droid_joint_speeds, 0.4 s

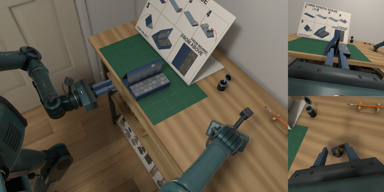R joints 102 40 -120 61 -60 37 -17, 699 -297 45, 57 28 -77, 45 -89 1, 55. L joints 44 33 -86 127 -44 -88 -97, 458 72 58, 100 -4 1, -4 -100 -3, 16. Torso joints 261. Base. Camera 257 -481 764, 32 50 -80, 85 -53 1

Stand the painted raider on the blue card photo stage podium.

[0.00, 0.00, 0.00, 0.00, 0.00, 0.00, 0.00, 0.75, 0.00, 0.00, 0.00, 0.00, 0.00, 0.00, 0.00, 0.86, 0.000, 0.000, 0.000, 0.000]
